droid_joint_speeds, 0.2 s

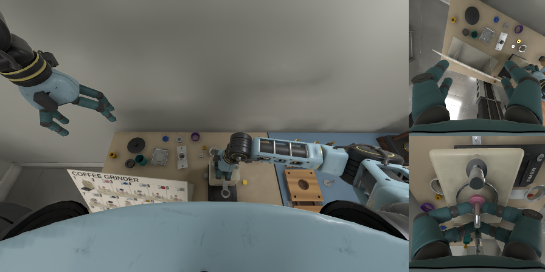R joints 41 42 -85 119 -133 72 78, 301 -64 891, 0 19 -98, -100 1 0, 12, tips 19 -14 109, 19 14 109, -19 7 107, -19 -7 107. L joints 132 83 -112 133 -73 101 -19, 334 296 1207, 0 0 -100, 36 -93 0, 95, tips 19 55 131, 19 -56 131, -19 -56 131, -19 56 131. Torso joints 842. Base. Head 0 62. Camera 117 1 1523, 47 0 -88, 0 -100 0

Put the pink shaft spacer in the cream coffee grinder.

[0.00, 0.00, 0.00, 0.02, 0.00, 0.01, 0.01, 0.81, 0.000, -0.021, 0.001, 0.000, 0.021, -0.001, 0.000, 0.029, 0.000, 0.000, -0.029, 0.000, -0.31, -0.15, -0.20, -0.11, -0.26, -0.40, 0.73, 0.32, 0.000, -0.043, -0.009, 0.000, 0.044, -0.002, 0.000, 0.044, -0.002, 0.000, -0.044, -0.002, 0.000, 0.000, 0.000, 0.00, 0.00, 0.00]
